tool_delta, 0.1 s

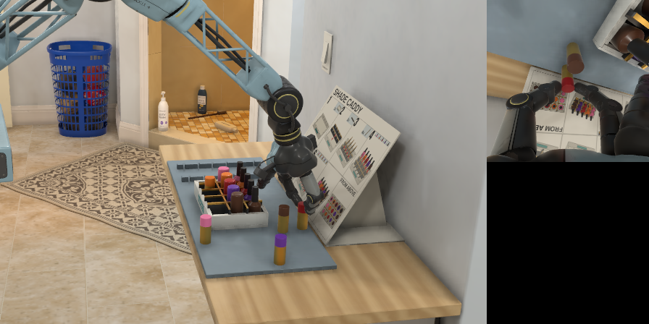R 161 660 1551, 26 94 23, -55 -5 84, 21, tips 0 -23 175, 30 124 158, 0 21 178, -30 123 158. Camera 738, 1 34 94, 100 -4 0

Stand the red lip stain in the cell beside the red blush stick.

R495503480500500500484t500511496i500492506m500485494r500492506
